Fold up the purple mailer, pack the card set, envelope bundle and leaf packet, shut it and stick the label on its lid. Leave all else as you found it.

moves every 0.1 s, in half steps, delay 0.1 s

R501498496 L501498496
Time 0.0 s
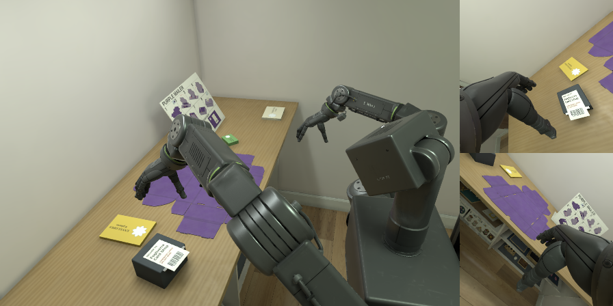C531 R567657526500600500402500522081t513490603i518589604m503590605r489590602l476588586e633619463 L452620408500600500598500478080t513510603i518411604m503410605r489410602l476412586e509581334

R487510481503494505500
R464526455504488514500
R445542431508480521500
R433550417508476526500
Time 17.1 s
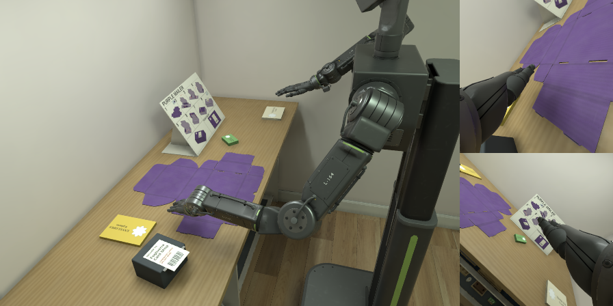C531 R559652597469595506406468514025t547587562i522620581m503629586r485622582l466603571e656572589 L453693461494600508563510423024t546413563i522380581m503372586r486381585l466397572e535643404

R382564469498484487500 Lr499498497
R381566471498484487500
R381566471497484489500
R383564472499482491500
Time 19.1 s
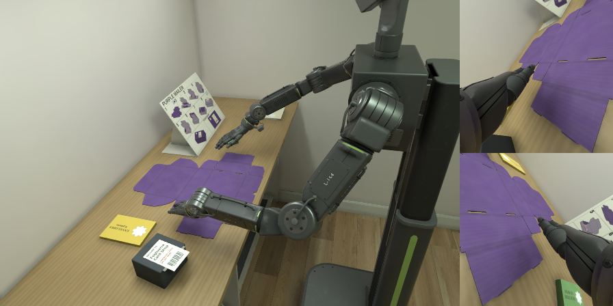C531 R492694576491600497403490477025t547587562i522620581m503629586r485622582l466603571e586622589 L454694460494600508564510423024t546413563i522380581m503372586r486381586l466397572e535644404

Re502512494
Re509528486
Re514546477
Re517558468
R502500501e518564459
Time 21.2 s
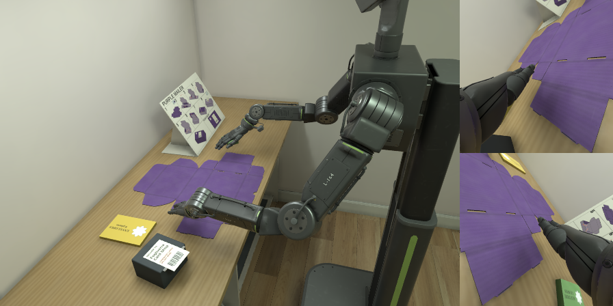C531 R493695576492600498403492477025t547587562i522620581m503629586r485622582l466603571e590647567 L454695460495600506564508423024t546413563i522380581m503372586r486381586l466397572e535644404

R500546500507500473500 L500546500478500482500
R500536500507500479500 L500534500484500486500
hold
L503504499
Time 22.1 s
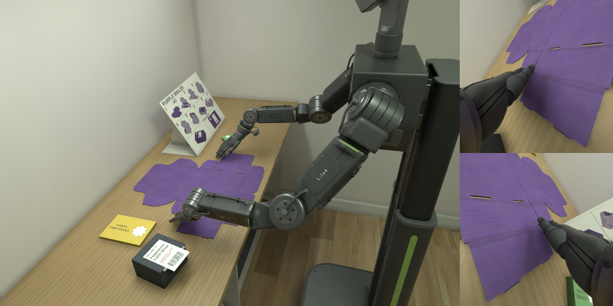C531 R493702577507600502403507477025t547587562i522620581m503629586r485622582l466603571e583645565 L454702460505600495564493423024t546413563i522380581m503372586r486381585l466397572e530642410

hold
R504500501
hold
hold
hold
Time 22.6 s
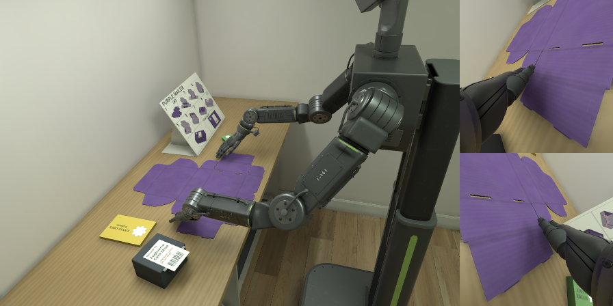C531 R493702577507600502403507477025t547587562i522620581m503629586r485622582l466603571e583645565 L454702460505600495564493423024t546413563i522380581m503372586r486381585l466397572e530642410

hold
R503502499501500498500 L502502501498500499500
R501506498500500494500 L502508501497500497500
R501510498501500492500 L502512501493500496500
R501514498501500490500 L502514501494500494500r500501500
R501514498503500491500 L502514501492500493500r500498497
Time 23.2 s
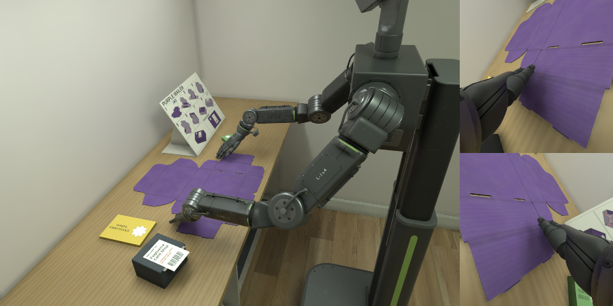C531 R493703577509600502403510477025t547587562i522620581m503629586r485622582l466603571e581645565 L454703460506600494564491423024t546413563i522380581m503372586r486381585l466397572e530642412

R503498499500500500500 L503498499500500500500
R503496499500500500500 L503498499500500500500r499497495
Rm501497503 Lm501501502r499497496
Lr500501500
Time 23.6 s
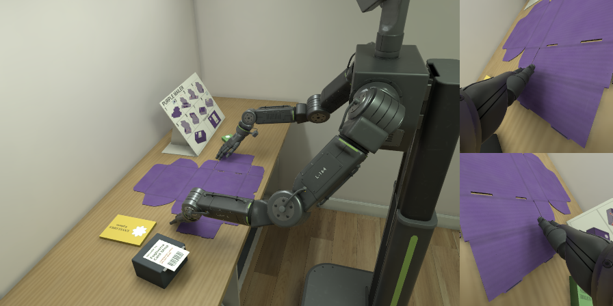C531 R493704577511599503403511477026t547587562i522620581m503630584r485622582l466603571e581644565 L454704460507599492563490423025t546413563i522380581m503370584r486381585l466397572e529642412

Rm501498503 Lr500498497
Rm501498503 Lm501503503
Lm501504504r500496495
R506500489501500498500 L511500506496500499500m500503502r500497496
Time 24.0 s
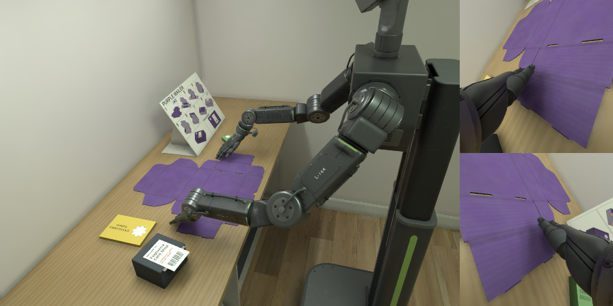C531 R493704577511599503403511477025t547587562i522620581m504630585r485622582l466603571e581644565 L454704460507599492563489423025t546413563i522380581m504370585r485381585l466397572e529642412

R512502477 L525500513m500501501r500501500
R524502466 L540500513r500498497
R536502461 L551500506497502497500m501502502
R554502463m501497503 L564502492m501502502r500496495
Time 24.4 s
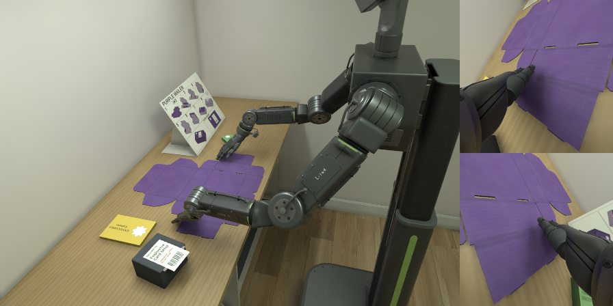C531 R494704574511599503403512477025t547587562i522620581m503630585r485622582l466603571e583646564 L456704461507599491564489424025t546413563i522380581m503371585r485382586l466397572e531643411

R573502463 L578500479
R590502462m502496504 L592502469m502502503r500501500
R600502459 L601500462m503502503r500498497
R607502457499498496500m504496504 L606502459m504503503r500498498
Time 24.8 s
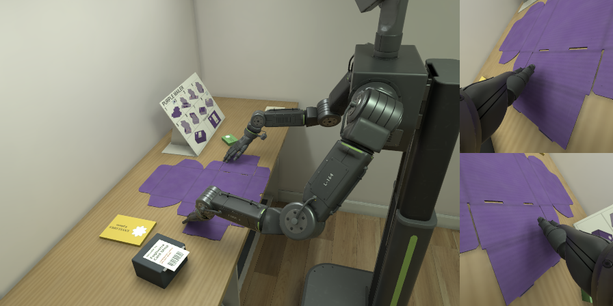C531 R503704569511599503403511477025t547587562i522620581m501630584r485622582l466603571e594650565 L467704459507599490563488424025t546413563i522380581m501370584r486381585l466397572e538646403

R607502457m504496505 L606502459m504503503r499497496
R600502459m504496505 L599502463m504503503
R590502464m505496505 L588500468m504503504
R564488477498498506500 L563488474505502504500m505503504r500498497
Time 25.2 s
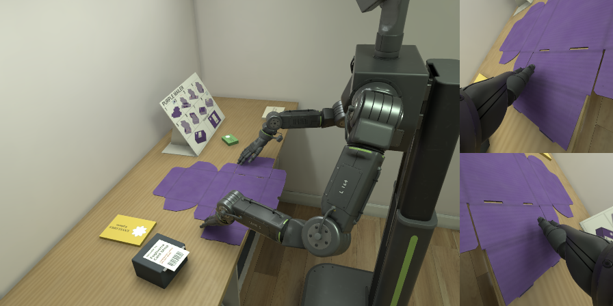C531 R519704562511599503403511477025t547587562i522620581m502629585r485622582l466603571e610652565 L483704453507599490563488424025t546413563i522380581m502371585r485380584l466397572e549646391

R535466490494498517500m505496505 L533466483515502511500
R513458500495498522500m505497503 L509458490518500514500
R503466503m500501499 L499466496m500499499
R501484503497500508500m498503497 Lm497498497
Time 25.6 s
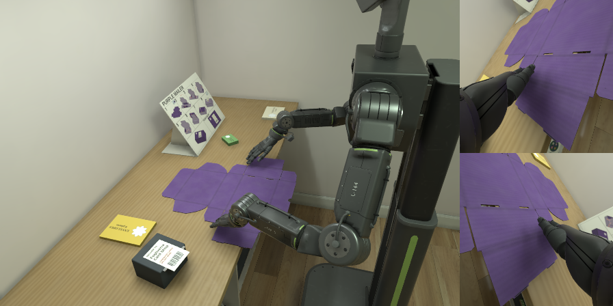C531 R527700560504600501403504477023t547587562i522620581m507626590r485622582l466603571e621651566 L490700450503600496564495423023t546413563i522380581m507374589r485381585l466397572e557644383

R502494501m497503497
Rm498501498
hold
R494502504499498502500 L511498504500502500500
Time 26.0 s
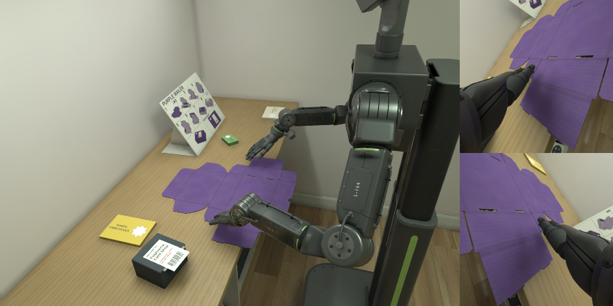C531 R526698560501600500403501477025t547587562i522620581m504628587r485622582l466603571e622650567 L490698450501600499564499423024t546413563i522380581m504372586r485381585l466397572e557643382

R465512522496492511500m500499500 L544498519500510500500
R431524545493484521500m500499500 L582500538500516500500
R406532562489478528500m500503496e417494517 L611500553502522501500
R395536571487476532500e398494509 L624502560502524501500
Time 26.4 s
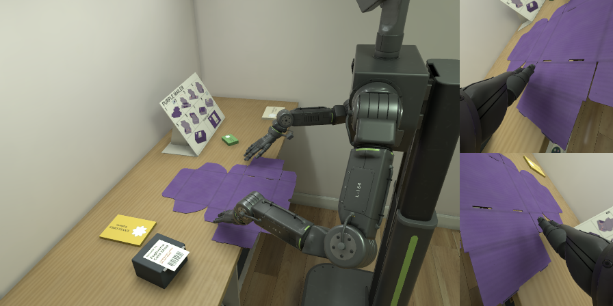C531 R522700562497600499404497473022t547587562i522620581m504624591r485622582l466603571e619650568 L495698452501600499561499421024t546413563i522380581m504372586r485381585l466397572e559644381

R391538574487476534500 L627500561502524501500
R395538569489478534500 L628500559500524500500
R407538553493484529500 L628500559501524498500
R426536533495490522500 L624502558501524498500
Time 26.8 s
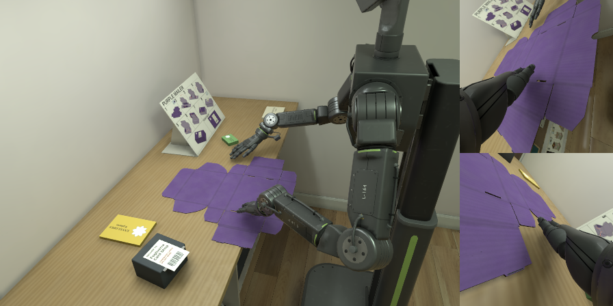C531 R505706574481598490410479461023t547587562i522620581m504626589r485622582l466603571e601649569 L514698461500600499550500413024t546413563i522380581m504372586r485380585l466397572e567646381

R451528513498496514500 L615506553503522499500
R474518502 L599514545502518501500
L572526530502514501500
L546540519
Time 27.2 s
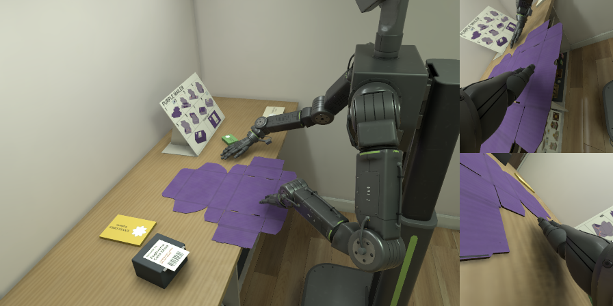C531 R495711578472595486415469458023t547587562i522620581m504626589r485622582l466603571e585646565 L533699470500600500539500408024t546413563i522380581m504372586r485380585l466397572e575648383

Rm500499500 L522552509
Rm500503497 L509556503
Rm500502497 L504540499
Rm500503495 L503522499m500499500
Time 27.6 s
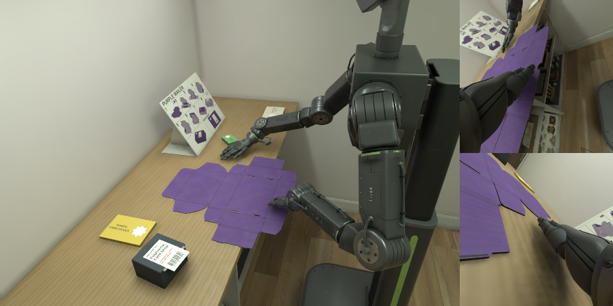C531 R494712578472595486415469458023t547587562i522620581m504626590r485622582l466603571e584646565 L538707473500600500536500407025t546413563i522380581m504371585r485380584l466397572e578650385

Lm500500501
Lr500499498
Rm500502497 Lm500500499r500499497
Lm500500499r500498497
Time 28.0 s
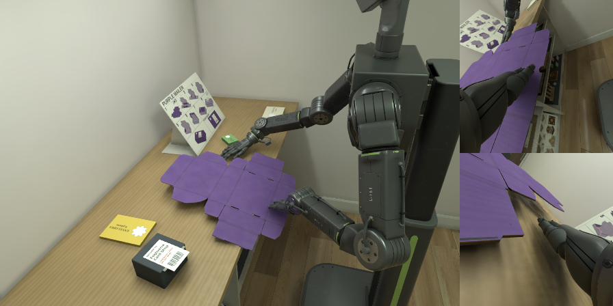C531 R494712578472595486415469458024t547587562i522620581m504627589r485622582l466603571e584646565 L538709473499600501536501407025t546413563i522380581m504370585r485379583l466397572e578650385

R487498481m500500499 Lm500501500
R463498452500504500500 Lm500501502r500498496
R440498426m500502497 Lr500498496
R428500411500506500500 Lr500498496
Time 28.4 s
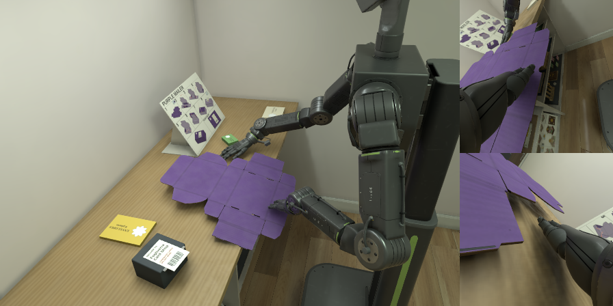C531 R492712575472595486415469459023t547587562i522620581m504626590r485622582l466603571e583646564 L538709473499600501536501407025t546413563i522380581m504370584r485379583l466397572e578650385

R424500405500506500500m500503496 Lm500500499r501499496
R424498405500506500500m500503496 Lm500500499r501498495
R437496422m500503495 L500498500m500501500r500499497
R459498446502504501500m500503495 L499494502500498500500m500502502r500501502
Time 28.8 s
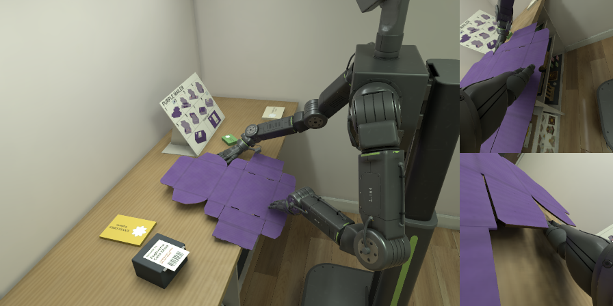C531 R480712561471595487413469462024t547587562i522620581m504627589r485622582l466603571e575646556 L538709473500600501536501407025t546413563i522380581m504370584r486378580l466397572e578650385

R480498472m500504495 L486480518508492503500
Rm500503496 L468462540515482507500r500502503
R499496497500500500500i500501500m500502497 L447462565522476511500r500500501
L429480582525472513500
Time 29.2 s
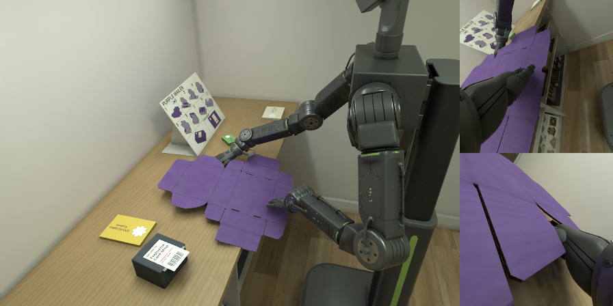C531 R475712554471595488413469463025t547587562i522620581m504629586r485622582l466603571e570645552 L536707475499600504539504408025t546413563i522380581m504371585r486379582l466397572e579651387

R502498501i500499501m500502498 L424508582523474512500
Rm500502498 L432528572518480510500
Ri500499501 L450542551512486508500r500500499
Ri500501500m500502497 L468552532
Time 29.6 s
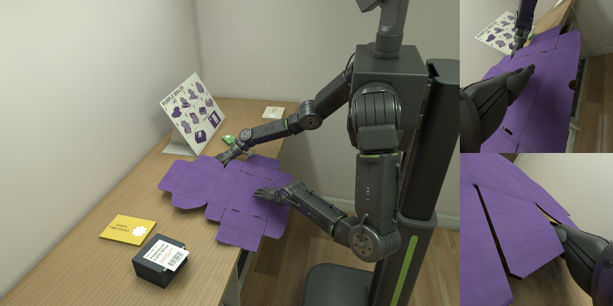C531 R475712555471595488413469463025t547587562i522620582m504629586r485622582l466603571e570644552 L525706488491599515551517416024t546413563i522380581m504372585r486378582l466397572e579657399

L482546515m500501501r499500500
L492534504m499501501
Rt501500500i500500499m500502498 Lm499504505r499502502
Li500501502m498505507r499502503
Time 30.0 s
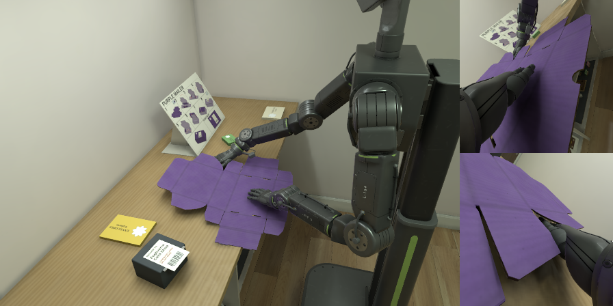C531 R475712555471595488413469463024t546587562i522620583m504629586r485622582l466603571e570644552 L521712492487597520553524418027t546413563i522378579m505368581r486376579l466397572e578659404

Rt500500501 Li500501502r499503504
Ri501502496 L500512500i500503503r499504505l501502502
Rt501500500m500499500 Li500504505m498507509r499506507l501500500
Ri501503495m500499501 Li500504505m498505507l501501501
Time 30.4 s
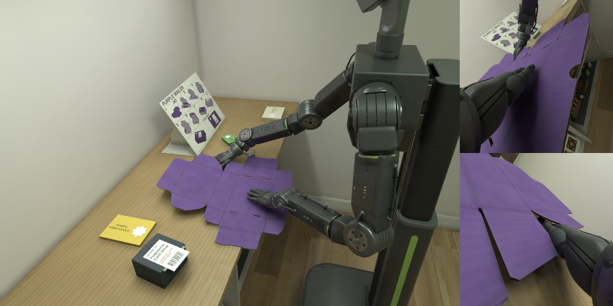C531 R475712554472595487412469463025t547587563i522618584m504631584r485622582l466603571e569644552 L520712492486597521553525419028t546413563i522377578m504367580r485375578l466397572e578659404

Ri501503495m500499501 Lm498506508r499506507l500499499
Ri501503494m500499501 Li501504505m499508510
R499498496500496500500t499500500i501503494 Lm499509510
R499496489499490502500i500502494 Li501505505
